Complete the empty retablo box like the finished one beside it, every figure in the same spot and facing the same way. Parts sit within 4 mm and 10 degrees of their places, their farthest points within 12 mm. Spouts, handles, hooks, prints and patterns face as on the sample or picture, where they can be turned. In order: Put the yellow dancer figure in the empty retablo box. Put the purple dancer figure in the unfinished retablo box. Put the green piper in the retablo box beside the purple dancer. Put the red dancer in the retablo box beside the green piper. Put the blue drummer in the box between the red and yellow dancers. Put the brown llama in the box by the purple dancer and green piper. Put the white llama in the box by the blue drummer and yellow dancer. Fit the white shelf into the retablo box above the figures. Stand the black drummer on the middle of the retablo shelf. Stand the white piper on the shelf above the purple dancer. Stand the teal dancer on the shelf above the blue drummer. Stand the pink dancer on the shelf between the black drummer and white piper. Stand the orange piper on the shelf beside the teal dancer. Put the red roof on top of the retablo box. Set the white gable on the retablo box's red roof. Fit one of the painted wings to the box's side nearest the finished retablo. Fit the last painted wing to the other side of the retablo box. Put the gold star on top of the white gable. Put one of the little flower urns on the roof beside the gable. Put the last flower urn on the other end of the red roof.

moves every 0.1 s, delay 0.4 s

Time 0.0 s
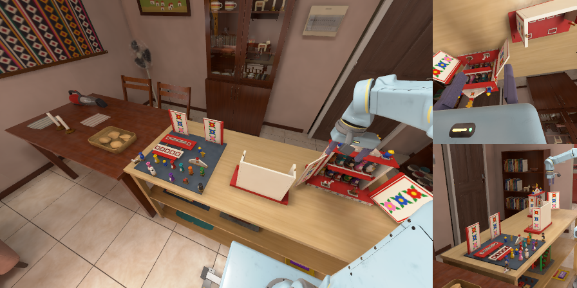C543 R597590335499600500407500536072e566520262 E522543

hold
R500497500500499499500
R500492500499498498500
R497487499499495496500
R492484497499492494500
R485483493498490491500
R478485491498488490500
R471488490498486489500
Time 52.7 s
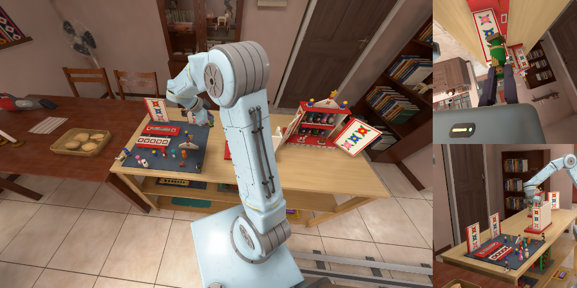C549 R497609385560578520490483598013e510529319 E481549

R522491513501517501500
R522492513501518501500
R522494512501518501500
R521495511501517501500
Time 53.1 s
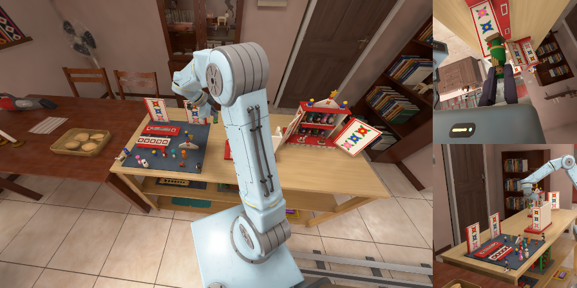C549 R502605389561578509507483598013e511530321 E481549

R518497510501514501500
R514498507500511501500
R511499505500509501500
R510500505500508501500
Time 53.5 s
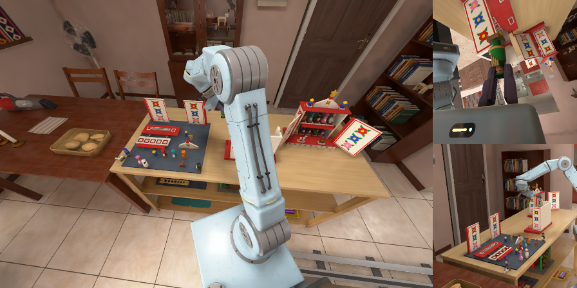C549 R512602394560580494534482592013e513533327 E481549

R512501506500510500500
R515502507500513501500
R519505508500516501500
R522509508500518501500
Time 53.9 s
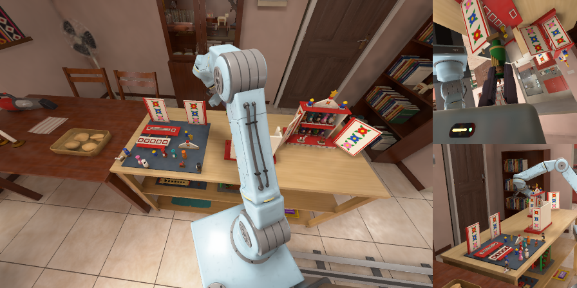C549 R518601398557581484549482585013e514536331 E481549

R521512508499518502500e513514520
R522514507499518502500e515515520
R521516506499517502500e513514518
R517516505499515501500e512513516
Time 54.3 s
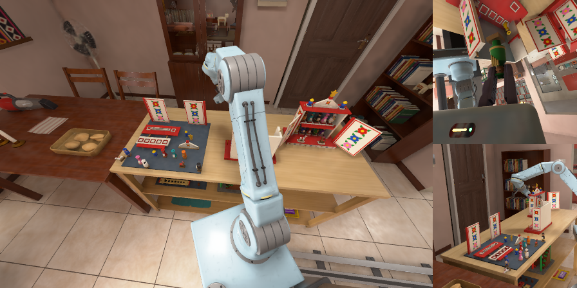C549 R525603401551581472566483573013e516540337 E481549

R513514504500512501500e510511512
R511512503500509501500
R509510502500508501500
R509511501499508501500
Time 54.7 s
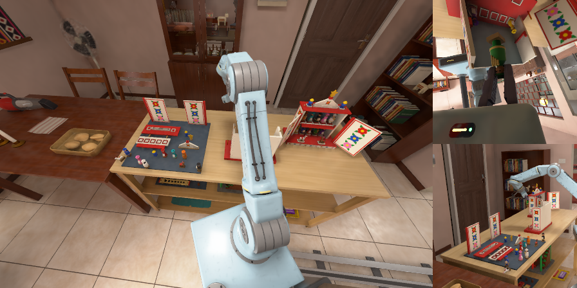C549 R534610404540582458584486553013e522546346 E481549

R511515500499511501500
R513520499499515502500
R513523497499517502500
R511524494498517503500
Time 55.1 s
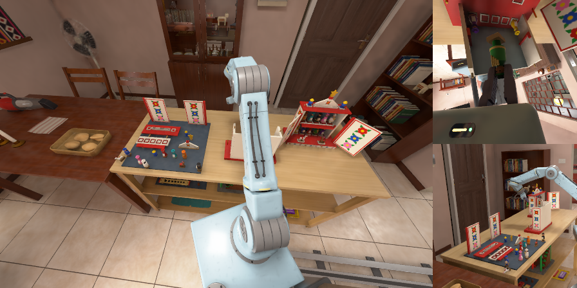C549 R539615405532582453591487540013e525550350 E481549

R508525490498518503500
R505525486498518503500
R502525482498518503500
R499525479498518503500
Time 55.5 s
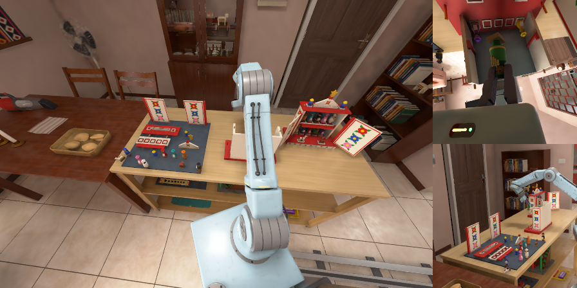C549 R544624404518582445598490518013e530555355 E481549

R497526476498518503500
R495525475498518504500e510496497
R494524476498516503500e510497498
R494523477498513503500
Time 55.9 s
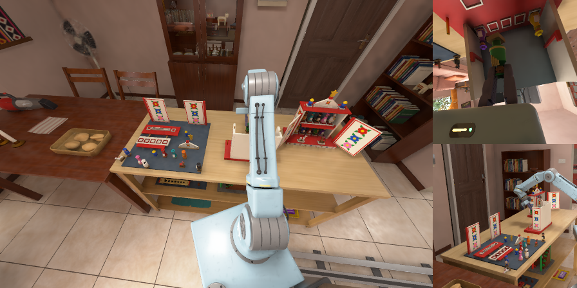C549 R546635398499580440599495491013e535557357 E481549

R493520480499508502500
R494518483500505501500
R495513487
R497509491
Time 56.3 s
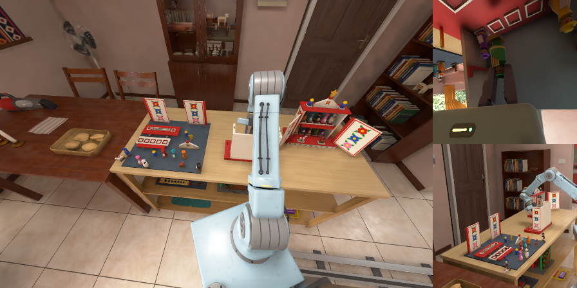C549 R544646387480577440594498466013e539556356 E481549

R498505496
R499502499
hold
hold
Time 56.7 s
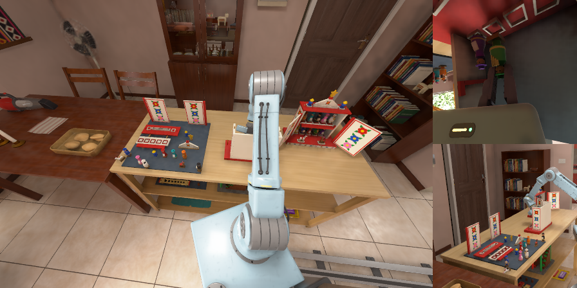C549 R541653380475576441592499460013e539556355 E481549

R500500500
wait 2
R500502500499501500500
R500504500
R500507500500501500500
R499509500500501500500
R499509500
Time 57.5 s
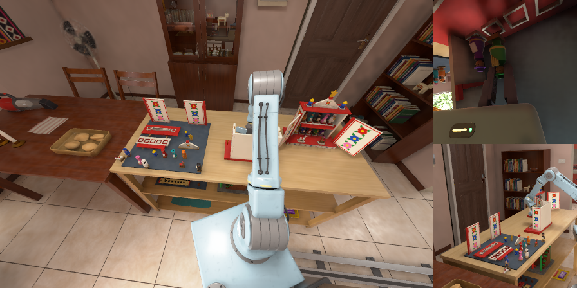C549 R541654379475577441592499460013e539556355 E481549

R500508500
R501505500
hold
hold
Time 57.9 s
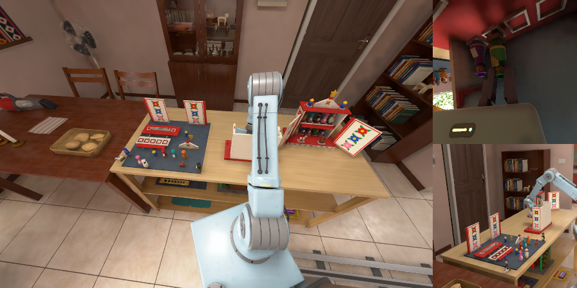C549 R541657379474576440591499459013e539558357 E481549

R500501500500500499510
R500500500500500499507
R502497501
R502493501
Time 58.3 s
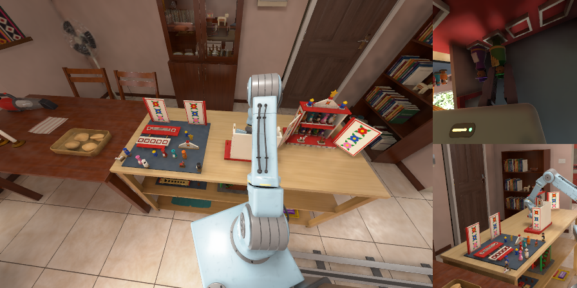C549 R541659379473576440591500459013e539559358 E481549

R503488503
R503484505
R502486505
R501491503
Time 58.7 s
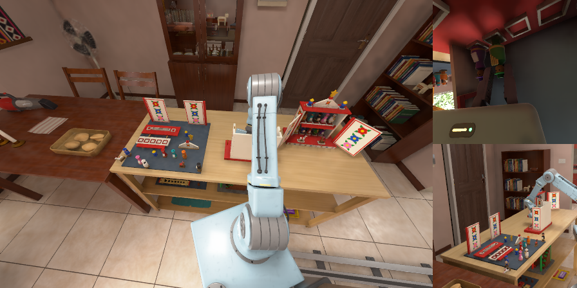C549 R541658379474576440591499459020e539559358 E481549

R501496501
hold
R500500500
hold
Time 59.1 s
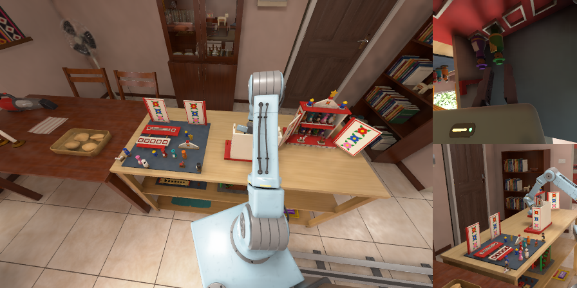C549 R542652381474576440591499459020e539556356 E481549

R500500501
R500499505
R500497511501498501500
R498494520502495502500
R495492526503493503500e504509506
R486490526504490505500
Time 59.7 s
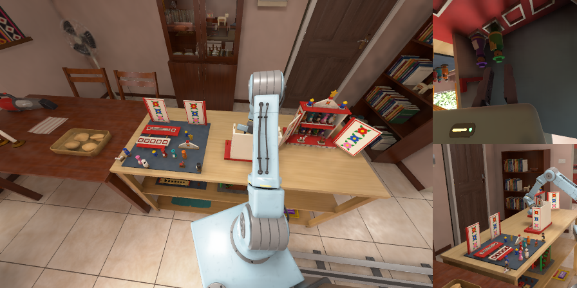C549 R542651381474576440591499459020e539556356 E481549

R479489521504487506500
R474490515504488505500
R476493509504490504500
R482495504503492503500
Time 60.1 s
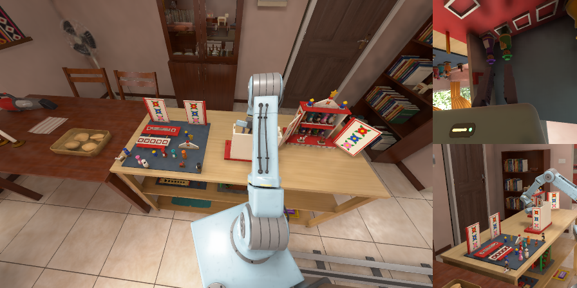C549 R541649389476577441594503465020e540558358 E481549

R486496502502494503500
R485496502502494503500
R481496501503492503500
R476496501504489505500
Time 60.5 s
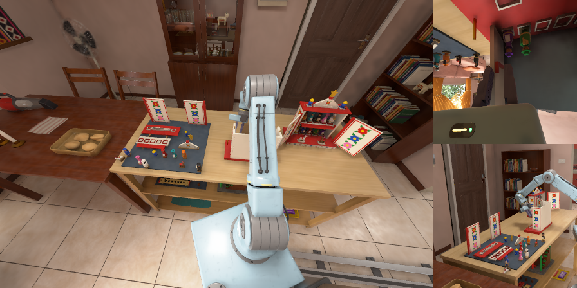C549 R531645396480579442598512482020e536559358 E481549

R473495501504487506500
R471495501504485506500
R472497501504484506500e492498498
R474499500504484507500
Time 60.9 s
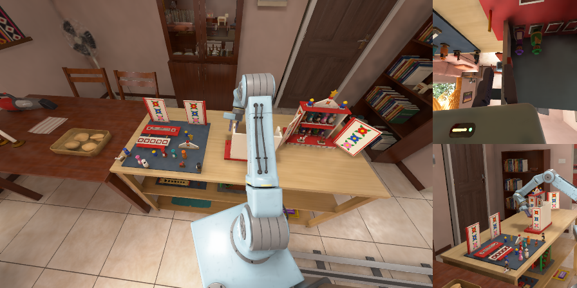C549 R524643397483580443598517493020e532558357 E481549

R477499500505484507500
R479499499504485506500
R481500499503486506509
R485501499503489505500
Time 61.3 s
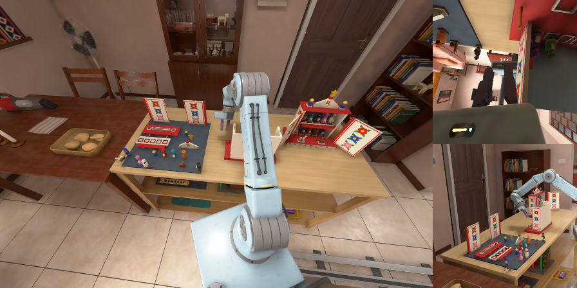C549 R512641397488582444595526516020e528557356 E481549

R490501499502492503500
R491501499502492503500
R490502499502491503500
R486501498503489504500
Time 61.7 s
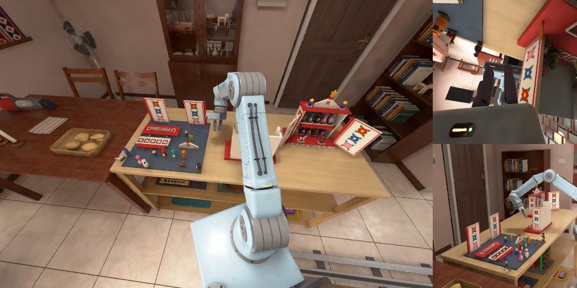C549 R502641397492584447586533540021e524557356 E481549

R483501498503486506500
R482502498503484506500
R481502498503484506500
R480502497504484506500
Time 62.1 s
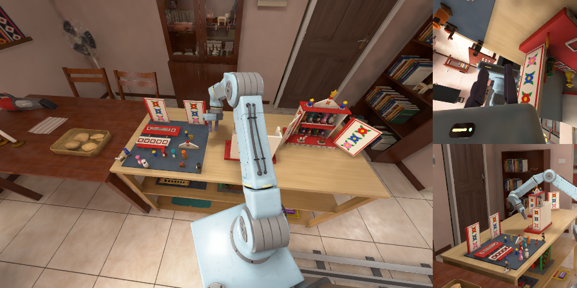C549 R498642396495586449578536552029e522557355 E481549

R481502497504483506500
R481502497503483506500
R481503497503483506500e496502501
R482503496503483506500
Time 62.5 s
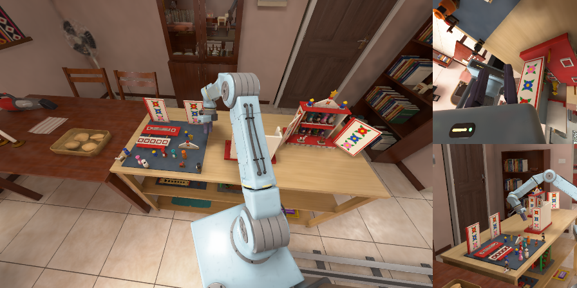C549 R490642395498588452560539569029e519557355 E481549

R483502496502484506500
R483502496502485505500
R486502497502487504500
R489502497502490504500
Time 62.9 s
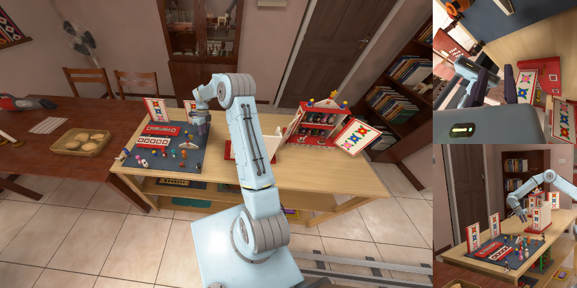C549 R481643394502590457537540584029e516557354 E481549

R492501498501492503500
R496500499
hold
hold
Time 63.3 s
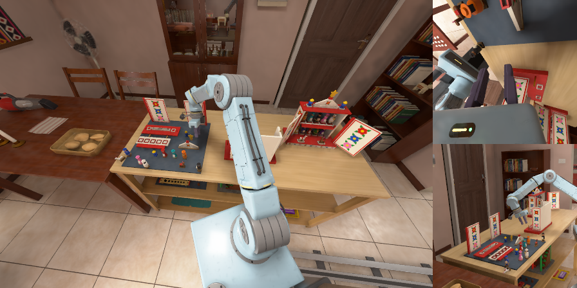C549 R474644392504592460513539591029e513558354 E481549

R496501499501496501500
R490502498502490503500
R486502496502487504500
R484503496502485505500
